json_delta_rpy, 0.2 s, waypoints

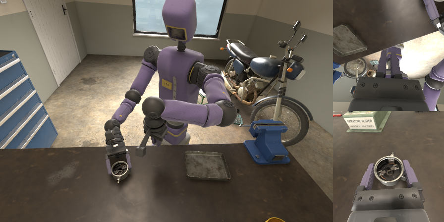R 495 98 45, 46 84 -30, 88 -48 0, 59. L 370 162 135, -16 -3 -99, 19 -98 0, 9. Camera 654 402 573, -63 -47 -62, -64 77 7

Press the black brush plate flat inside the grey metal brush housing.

{"right": {"position": {"x": 1.3, "y": -1.6, "z": -12.0}, "rotation": {"roll": 0.0, "pitch": 0.0, "yaw": -0.2}, "grip": 0.72}, "left": {"position": {"x": -0.8, "y": -0.3, "z": -0.1}, "rotation": {"roll": 0.1, "pitch": 0.4, "yaw": 0.4}, "grip": 0.14}}
